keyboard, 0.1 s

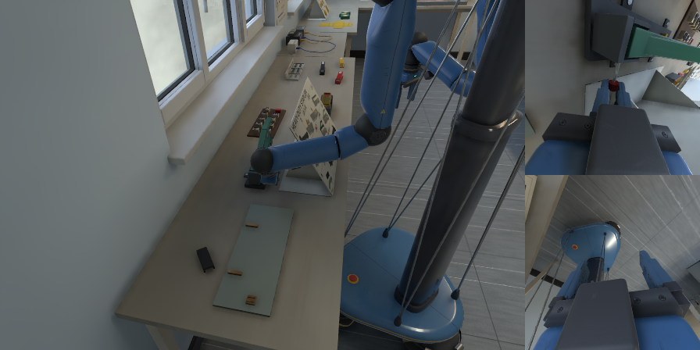R 528 582 1198, 0 100 0, 81 0 59, 94. L 6 707 912, 16 74 65, 17 -67 72, 16. Base. Camera 1501, -4 61 79, 100 6 0

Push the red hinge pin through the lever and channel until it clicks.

L> a3 w1 x9
